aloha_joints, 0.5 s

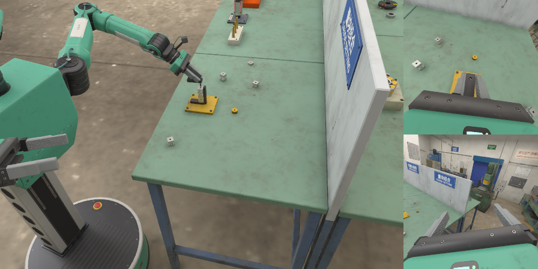R joints 69 43 -15 132 -112 74 9, 501 -171 506, 76 65 -7, 62 -68 38, 110. L joints 79 124 -87 130 -111 36 29, 388 603 151, 73 13 -67, 18 -98 0, 23. Torso joints 567. Base. Camera 935 -409 916, -35 63 -69, 90 43 -6
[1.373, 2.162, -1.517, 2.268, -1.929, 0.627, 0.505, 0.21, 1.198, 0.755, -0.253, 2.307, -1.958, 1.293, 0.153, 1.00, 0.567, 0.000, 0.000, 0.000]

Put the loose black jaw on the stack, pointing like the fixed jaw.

[1.376, 2.143, -1.578, 2.259, -2.003, 0.589, 0.546, 0.00, 1.198, 0.756, -0.253, 2.307, -1.958, 1.293, 0.153, 1.00, 0.567, 0.000, 0.000, 0.000]
